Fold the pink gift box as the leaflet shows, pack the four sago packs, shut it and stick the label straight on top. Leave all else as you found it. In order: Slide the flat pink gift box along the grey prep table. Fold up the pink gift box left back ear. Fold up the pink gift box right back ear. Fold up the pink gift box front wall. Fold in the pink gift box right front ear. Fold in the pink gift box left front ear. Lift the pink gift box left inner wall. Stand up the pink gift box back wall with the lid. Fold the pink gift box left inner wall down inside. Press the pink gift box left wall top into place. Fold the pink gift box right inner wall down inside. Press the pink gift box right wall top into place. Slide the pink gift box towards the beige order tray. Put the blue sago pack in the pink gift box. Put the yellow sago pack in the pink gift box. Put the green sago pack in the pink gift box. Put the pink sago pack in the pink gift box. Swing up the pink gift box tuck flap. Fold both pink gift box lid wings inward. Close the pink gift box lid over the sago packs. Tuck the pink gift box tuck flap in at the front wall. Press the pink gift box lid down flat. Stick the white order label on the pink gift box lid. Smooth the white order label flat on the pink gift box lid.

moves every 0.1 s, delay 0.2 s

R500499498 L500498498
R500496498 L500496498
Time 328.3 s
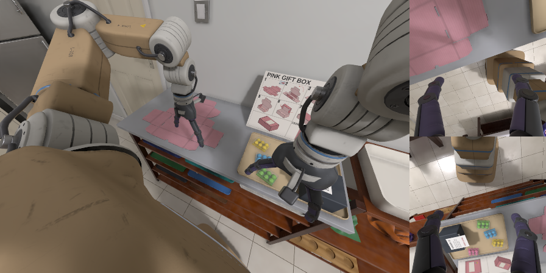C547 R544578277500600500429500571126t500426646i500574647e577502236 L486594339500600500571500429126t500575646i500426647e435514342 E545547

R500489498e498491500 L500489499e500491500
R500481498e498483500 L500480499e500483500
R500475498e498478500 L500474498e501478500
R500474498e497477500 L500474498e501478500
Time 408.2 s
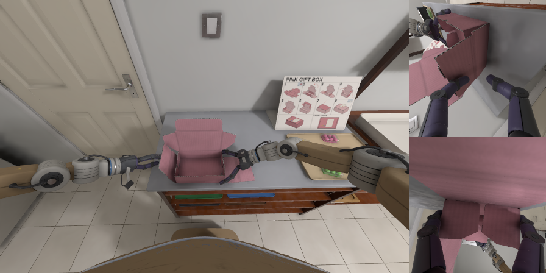C549 R521643326416554503502509400126t500427646i500582642e605572283 L457626323570554546440580498032t500525646i500476647e371555261 E500549

Ri500495502 L530501500499500507500e517502525
Rt500502501i500496502 L527502499499500512500
Rt500505502i500494503 L520502499500500516500
Rt500509503i500487505 L514503498499500518500
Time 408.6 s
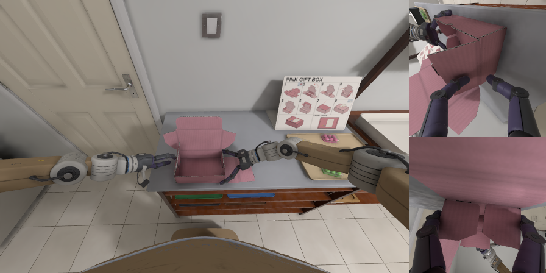C549 R521643326416554503502509400126t500426646i500582641e605572282 L468627323564562545432573497030t500525646i500478646e377557270 E500549

Rt500514504i500479507 L510503498499500518500i500497501
L508503499499501518500i500496501
Ri500480507 L506504499499500518500
L506506499499500519500i500495502
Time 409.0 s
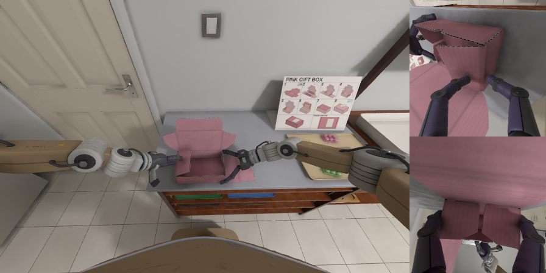C549 R521643326416554503502509400126t500430647i500579642e605572283 L472629323544578545413550498030t500525646i500478646e387553282 E500549

Ri500480507 L505510499499500519500e546489530
Rt500508503i500486506 L503516499499500519500e550493526
Rt500505502i500489505 L502519499499499519500t500499500
Rt500503502i500491504 L501519499499499519500
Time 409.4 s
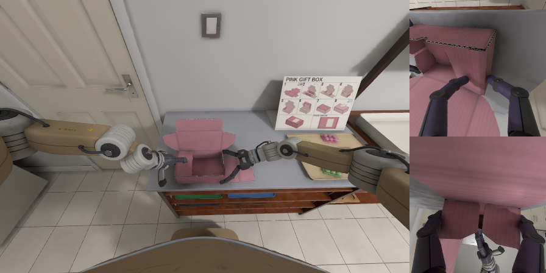C549 R521643326416554503502509400126t500429647i500580642e605572283 L473633323525586544404529498035t500525646i500473647e405549294 E500549

Rt500502501i500493503 L500517499499500517500i500502500
Rt500502501i500495502 L499516499499500515500t500499499i500503499
Rt500502501i500496502 L499514498500499511500i500504499
L499511498i500505499
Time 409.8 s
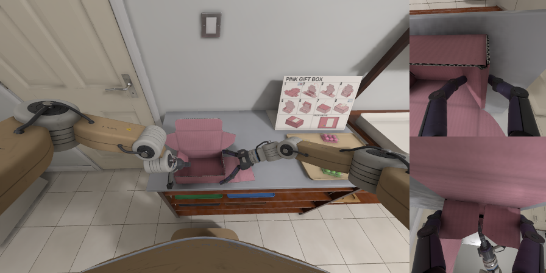C549 R520643326416554503502509400126t500427646i500581642e605572282 L473641323502590543400503498035t500524646i500473647e424551298 E500549

Rt500504501i500493503 L498507499
Rt500506502i500490504 L498503499t500498500i500505499
Rt500507502i500488505 L498500498t500493499i500511497
L497499498t500490497i500515495
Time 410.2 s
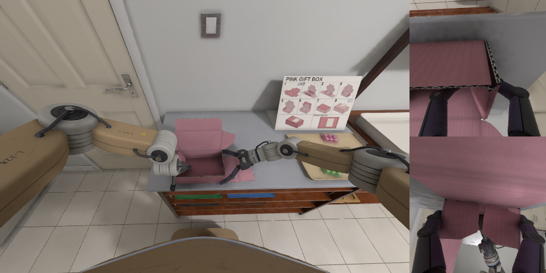C549 R520643326416554503502509400126t500428646i500580642e605572282 L473644323499590544400500497030t500523646i500476646e428553298 E500549

Rt500509503i500485506 L496498499t500491497
Rt500507502i500487505 L497497499t500489497i500513496
Rt500505502i500490504 L497497499t500490497i500510497
Rt500503501i500492503 L497498499
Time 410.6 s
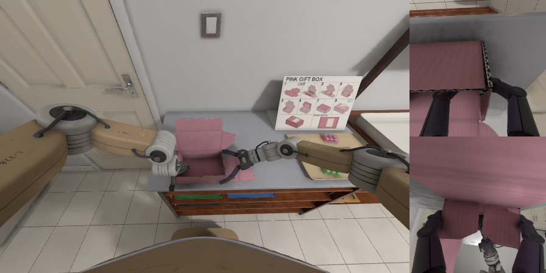C549 R521643326416554503502509400126t500429647i500580642e605572282 L472644323499590544400500497014t500517644i500486644e427553298 E500549

Rt500502501i500494503 L497498498t500491497i500509498
Rt500501501i500495502 L497497498t500490496i500510496
L497497499
Ri500495502 Lt500490496i500513495
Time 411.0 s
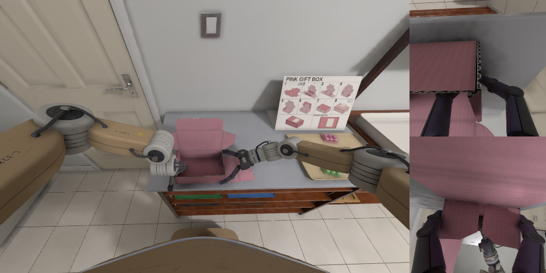C549 R521643326416554503502509400126t500427646i500581642e605572282 L471644323499590544400500497005t500512643i500490643e426553298 E500549

Rt500505501i500493503 Lt500493498i500509497
Rt500508502i500489504 Lt500495499i500507498
Rt500509503i500486506
Lt500493498i500509497
